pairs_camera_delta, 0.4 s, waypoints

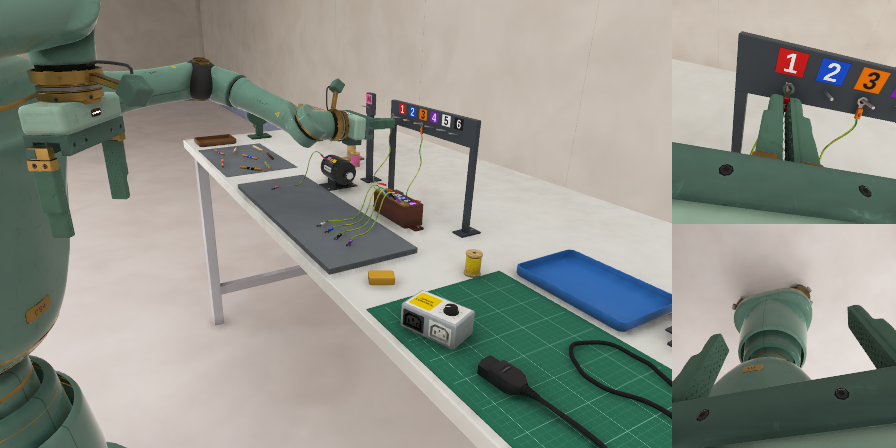R -278 -21 572, 0 92 38, -10 38 -92, 110. L 122 -236 1168, 88 -12 45, 46 35 -81, 4. Base. Camera 416, 0 -92 -38

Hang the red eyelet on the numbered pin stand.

R: position x=+0 y=+0 z=+0 rotation rx=+0.1 ry=+0.0 rz=+0.2 | L: position x=+10 y=+4 z=+6 grip=-4 | base forward=+0 left=-1 turn_left=+0.0
